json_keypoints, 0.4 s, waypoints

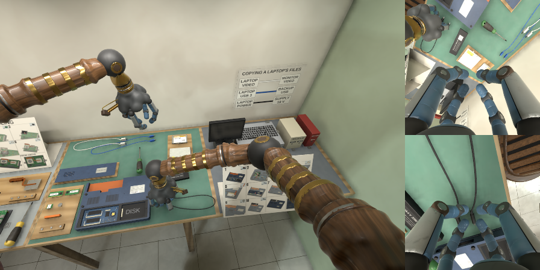R 515 184 35, -1 -1 -100, -53 85 0, 31, tips 0 -25 179, 25 0 179, 0 25 179, -25 0 179. L 720 254 393, 12 -13 -98, 1 99 -13, 31, tips 0 25 179, 25 0 179, 0 -25 179, -25 0 179. Base. Camera 119 4 953, 68 0 -73, 0 -100 0
{"right": {"points": [516.4, 185.3, 154.7, 528.7, 163.0, 34.8, 501.7, 205.8, 34.7], "thumb": [0.0, -25.1, 178.6], "index": [25.2, 0.5, 178.7], "middle": [0.0, 25.0, 178.7], "ring": [-25.1, 0.1, 178.7]}, "left": {"points": [705.1, 269.4, 511.2, 720.0, 279.6, 389.9, 719.6, 228.9, 396.3], "thumb": [0.0, 25.5, 178.7], "index": [25.2, 0.1, 178.9], "middle": [0.0, -25.2, 178.7], "ring": [-25.1, 0.0, 178.7]}, "base": [0.0, 0.0, 0.000]}

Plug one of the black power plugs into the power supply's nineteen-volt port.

{"right": {"points": [515.2, 185.0, 131.0, 528.1, 163.2, 11.1, 501.9, 206.5, 11.0], "thumb": [0.0, -24.7, 179.0], "index": [25.5, 0.5, 178.8], "middle": [0.0, 25.3, 178.8], "ring": [-25.4, 0.1, 178.9]}, "left": {"points": [704.5, 269.0, 511.6, 719.5, 279.3, 390.3, 719.1, 228.5, 396.7], "index": [25.2, 0.0, 179.2], "middle": [0.0, -25.5, 178.9], "ring": [-25.5, 0.0, 178.9]}}
